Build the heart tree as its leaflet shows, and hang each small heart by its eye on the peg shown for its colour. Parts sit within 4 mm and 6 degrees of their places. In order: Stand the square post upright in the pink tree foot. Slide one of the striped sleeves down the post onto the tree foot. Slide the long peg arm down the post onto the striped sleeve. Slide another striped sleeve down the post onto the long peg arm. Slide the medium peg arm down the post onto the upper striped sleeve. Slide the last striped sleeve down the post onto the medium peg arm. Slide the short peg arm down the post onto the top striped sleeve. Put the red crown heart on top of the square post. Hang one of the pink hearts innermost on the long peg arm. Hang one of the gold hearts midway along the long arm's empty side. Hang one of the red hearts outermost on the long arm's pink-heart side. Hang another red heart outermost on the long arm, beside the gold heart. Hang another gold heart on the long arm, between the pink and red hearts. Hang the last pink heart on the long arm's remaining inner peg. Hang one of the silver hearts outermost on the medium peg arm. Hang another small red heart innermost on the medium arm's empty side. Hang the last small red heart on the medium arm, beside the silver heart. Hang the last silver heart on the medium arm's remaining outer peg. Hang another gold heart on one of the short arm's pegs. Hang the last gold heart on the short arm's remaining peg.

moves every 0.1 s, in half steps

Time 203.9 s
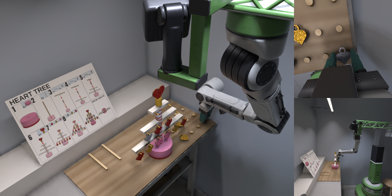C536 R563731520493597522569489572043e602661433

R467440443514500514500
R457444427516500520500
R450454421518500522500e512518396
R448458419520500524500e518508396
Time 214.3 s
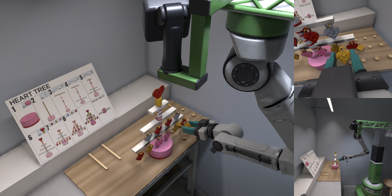C536 R533711481433536565570500572043e614657377

R471456469527500529500
R465452465527500527500
R459448459527500527500
R453446455527498529500
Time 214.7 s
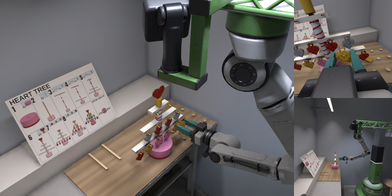C536 R526701474429509570570500571043e611657371

R449444453529498529500
R447442449527500527500
R445442447527500527500
R445440447527498529500
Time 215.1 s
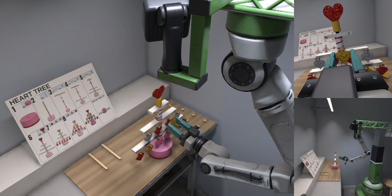C536 R513687462430476568570500572043e606660368

R449446453525498528500
R453454461520500522500
R460470485514500514500
R466486507
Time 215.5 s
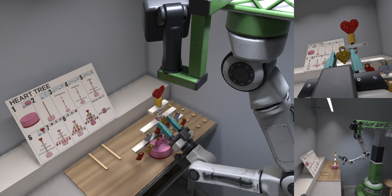C536 R504678456435458563570500572043e600664369

R480496510502498502500
hold
R500500500500500500500
hold
hold
